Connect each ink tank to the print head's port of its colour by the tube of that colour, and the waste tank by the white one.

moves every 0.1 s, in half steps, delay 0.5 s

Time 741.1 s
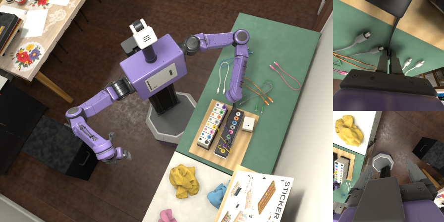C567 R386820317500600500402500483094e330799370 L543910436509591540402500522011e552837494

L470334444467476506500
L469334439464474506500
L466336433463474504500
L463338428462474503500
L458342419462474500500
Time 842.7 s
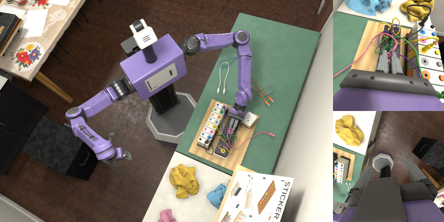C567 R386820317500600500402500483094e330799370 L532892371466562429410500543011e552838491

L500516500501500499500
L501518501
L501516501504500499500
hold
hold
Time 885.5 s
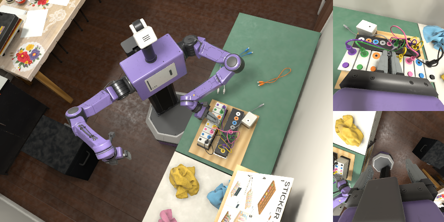C567 R386820317500600500402500483094e330799370 L511883384574555460452500412011e538816439

hold
hold
hold
L503524500
L503514500504500507500
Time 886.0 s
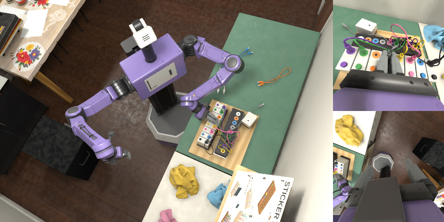C567 R386820318500600500402500483094e330799370 L511885384574555460452499412011e538819439

L501502501503500503500
L501498501
L501494501501500501500
hold
hold
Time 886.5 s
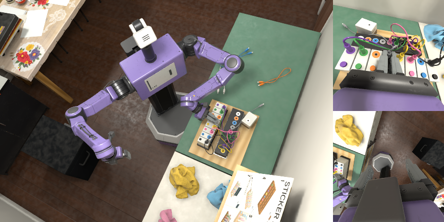C567 R386820318500600500402500483094e330799370 L511885384573555460452500412011e538819439

L500494500499500499500
hold
hold
hold
L500494500499500499510
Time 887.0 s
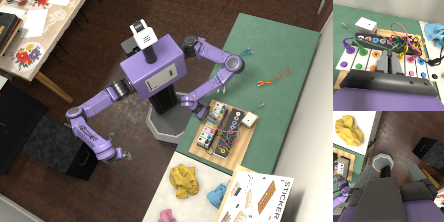C567 R386820317500600500402500483094e330799370 L511885384572557460452500412011e539818439

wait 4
L500502503
L494496505
L481484512
L468468519e482470487
L458458525e472458482
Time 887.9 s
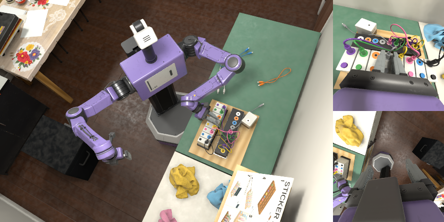C567 R386820317500600500402500483094e330799370 L511884384573556460452500412021e538817440

L459458524e470458482
L467466520e472462485
L477478513e482474489
Le489486494
hold
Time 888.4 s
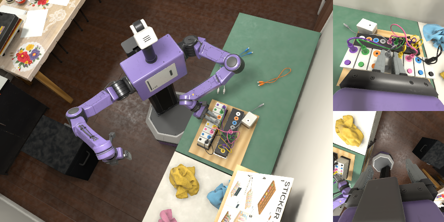C567 R386820317500600500402500483094e330799370 L507881386573556460452500412021e537814438

L499498501
hold
hold
hold
hold
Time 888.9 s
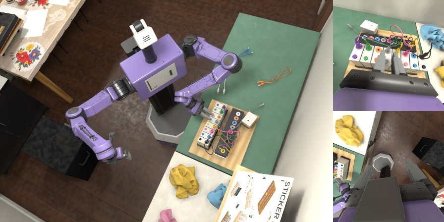C567 R386820317500600500402500483094e330799370 L503876388573556460452500412021e533809436

L511476506501488501504
L521454511504474507500
L532442517504456513500e496442525
L537444523506442519500e493440528
L541454527505432523500e493446528
L544462527506428524500e495450529
L548472529502426526500e499460531
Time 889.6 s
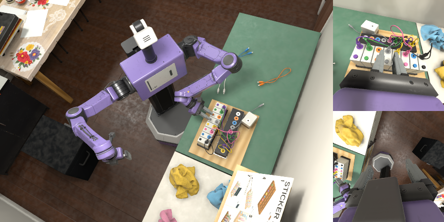C567 R386820317500600500402500483094e330799370 L504874389574557463455500410025e533806437

L548478529500426524500e506470533
L551484529498424524500
L551490529495424524500
L553494528493424525500
L551496526492426524500e524496541
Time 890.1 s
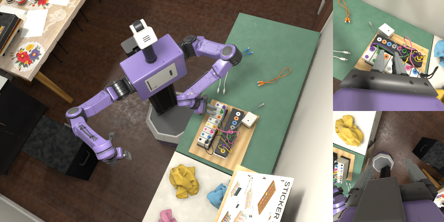C567 R386820317500600500402500483094e330799370 L512865394573569499499500400025e532796443

L550500525488426522500e527502541
L551502523486426521500e529506544
L550504522485426519500e529508546
L552506521484426518500e528510548
L550508519481426515500e528512551
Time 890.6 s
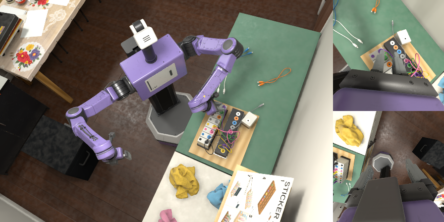C567 R386820317500600500402500483094e330799370 L522863399554579528546500411025e535793449

L550508516480426513500e528514553
L550508516478426512500e529518555
L552508515477426510500
L552510515477426508500
L552512512476426506500
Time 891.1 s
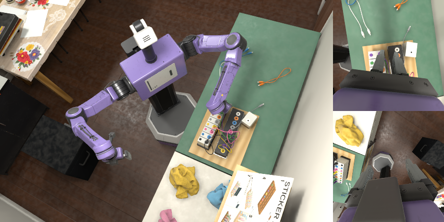C567 R386820317500600500402500483094e330799370 L530864402530587539579500439025e540794458

L552514512476426503500
L553514511474426502500e520524563
L555516509475426499500e520528563
L555518509475426496500e517530563
L555522509476426492500e515528560
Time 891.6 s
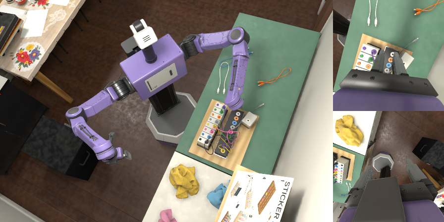C567 R386820317500600500402500483094e330799370 L540866405506594534598500482025e545797468

L555526509478426491500
L553528508478426488500
L553532508478426488500
L553534508478426485500
L553538508481426482500
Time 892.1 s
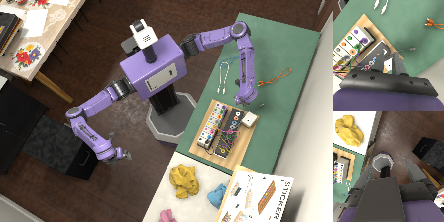C567 R386820317500600500402500483094e330799370 L550869407494598518596500530025e549802480

L552538509482426481500e504526537
L551540508484426480500
L549544509487426480500
L548546510490426477500
L546548512491426476500
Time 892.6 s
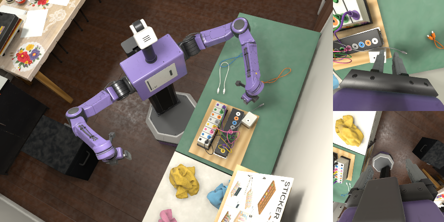C567 R386820317500600500402500483094e330799370 L560875408498600502571500570025e550806489

L543548512494426476500e502500490
L541550512495428474500e501494480
L538550511498426474500e501492466
L536552513500426473500
L535554514501426475500
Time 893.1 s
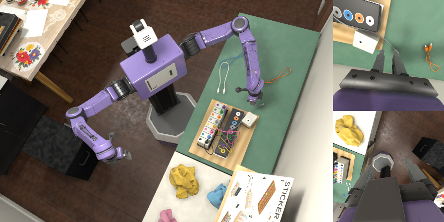C567 R386820317500600500402500483094e330799370 L569883410512599497530500595025e550809493

L536560516504428475500
L536562516507434478500
L531558513506450483500
L525548510503468489500
L517534506
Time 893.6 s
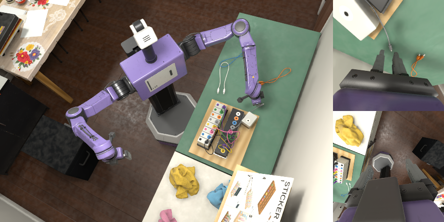C567 R386820317500600500402500483094e330799370 L576893412528596505483500599025e550807486

L511524506
L506512503500498500500
Le503508503
hold
hold
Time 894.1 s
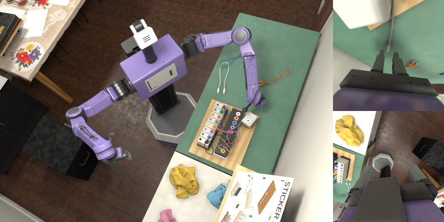C567 R386820317500600500402500483094e330799370 L582903415534592518454500589025e550807474

hold
hold
hold
L500518500
L500534500
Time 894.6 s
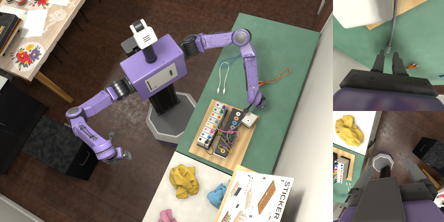C567 R386820317500600500402500483094e330799370 L582904415534592518453500588025e550808474

L501546501500498500500
L503546500
L501538501
L500528500
L500516500
hold
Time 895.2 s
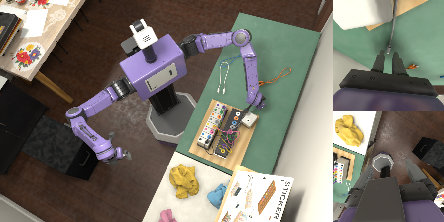C567 R386820317500600500402500483094e330799370 L582907415534592519453500588025e550809472

L500504500500500500475
hold
hold
hold
hold
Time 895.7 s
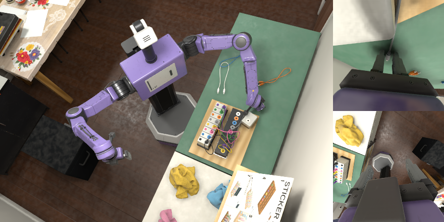C567 R386820317500600500402500483094e330799370 L583913415534592519452500588025e550811470

hold
L500474500e501492516
L497440497e499478528
L484396485497498506500e494460538
L464366470494494511500e490450536
L437356452488490522500
L415358434482486530500
L399370419477482537500e483456502
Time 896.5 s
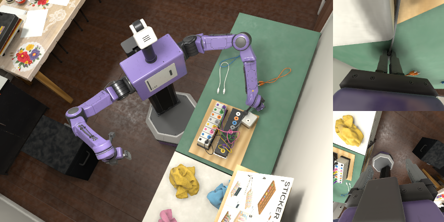C567 R386820317500600500402500483094e330799370 L583912415534592519452500588011e550810471

L388376410476482541500e482460492
L382382405473482541500e481464485
L378382403473482541500e481464479
L375384400470482541500e481466479
L375382400470480541500e482470478
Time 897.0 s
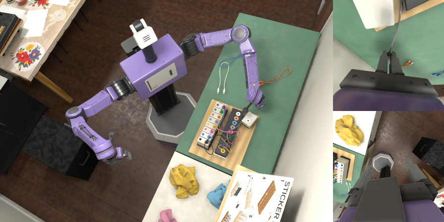C567 R386820317500600500402500483094e330799370 L574888408524596514448501585011e548801476

L377382399469480540500e481472477
L378382397467480538500e481474477
L378382397466480537500e480474475
L378382397466482537500e471464475
L377382399463482537500e460450474
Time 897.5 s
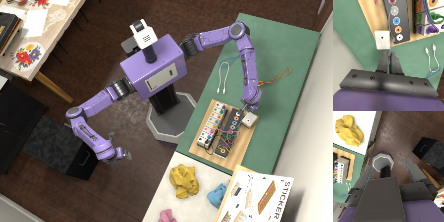C567 R386820317500600500402500483094e330799370 L553867391498600498438501578011e545794473

L383392409462482535500e467458484
L421446456460480534500e502492531
L470510509462480532500e541540582
L519568556460480534500
L552600583459480532500
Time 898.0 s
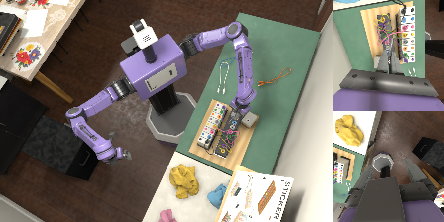C567 R386820317500600500402500483094e330799370 L528843370475593474428500569011e540788468

L568612595461482531500
L572616596461482528500
L571616595459482527500
L573616594461482525500
L574618592459480524500
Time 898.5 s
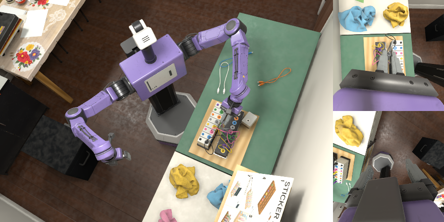C567 R386820317500600500402500483094e330799370 L521841368464579451420501561011e545794482

L572622584462482521500
L553622560470486517500
L533618532478490512500
L515598511
L506576497
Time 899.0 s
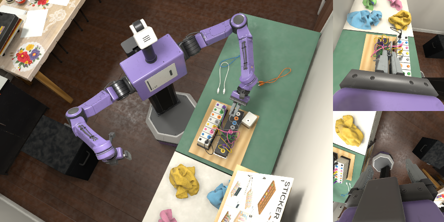C567 R386820317500600500402500483094e330799370 L535862385458556429414500551011e548825510

L503550494
L502532496
hold
hold
hold
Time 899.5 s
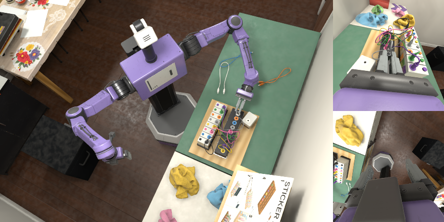C567 R386820317500600500402500483094e330799370 L543883394459539417410499544011e545833516

hold
L500500500
hold
hold
L487498468
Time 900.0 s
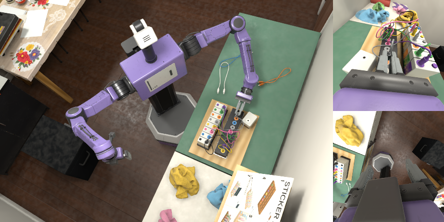C567 R386820317500600500402500483094e330799370 L543889394460539417410500544011e547829512

L471500437
L460504412
L454514406500498503500
L461520425
L472524452
L485524475
L495522491
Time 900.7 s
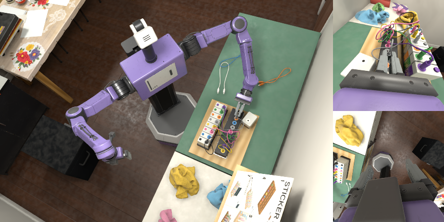C567 R386820317500600500402500483094e330799370 L540888388459539417410500544011e550823503

L497518497
L499514499
L500514500
L500514500
L501516501501500499500
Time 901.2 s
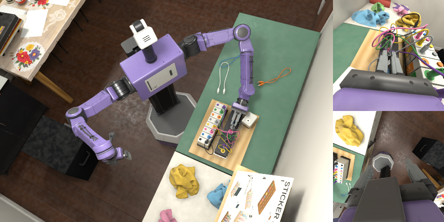C567 R386820317500600500402500483094e330799370 L535893378460538417410499543011e553823492

L500518500
hold
hold
hold
hold
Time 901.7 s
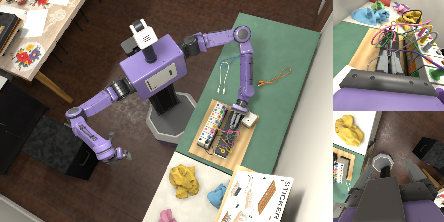C567 R386820317500600500402500483094e330799370 L535895378460538417410499543011e553825491

L500522500506500500500
L500530500507500499500
L500536500
L500538500509500498500
L500538500
hold
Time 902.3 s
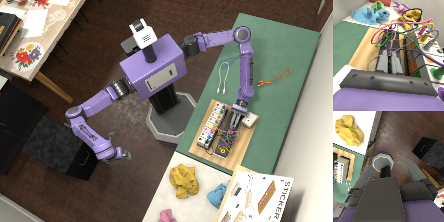C567 R386820317500600500402500483094e330799370 L535896378460538417410500543011e553825491

hold
hold
hold
L501528501
L501518501506500500500
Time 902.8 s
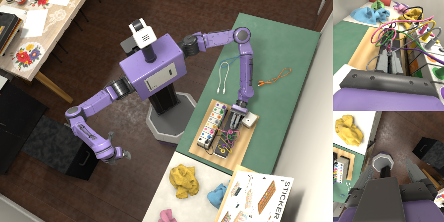C567 R386820318500600500402500483094e330799370 L535897377460538417410500543012e553826489

L503508503504500502500
L503502503503500503500
L503500503
hold
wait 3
L501500504500500500510
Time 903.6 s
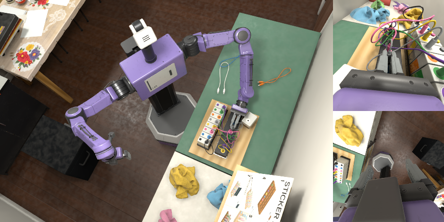C567 R386820317500600500402500483094e330799370 L535897377459538417410499544011e553826490

hold
hold
hold
L504494507
L510484520
L518474535
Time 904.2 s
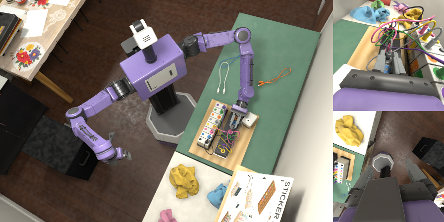C567 R386820317500600500402500483094e330799370 L535897378459538417410499543021e553826490

L525468548
L522468548
L517474539
L510484526
hold
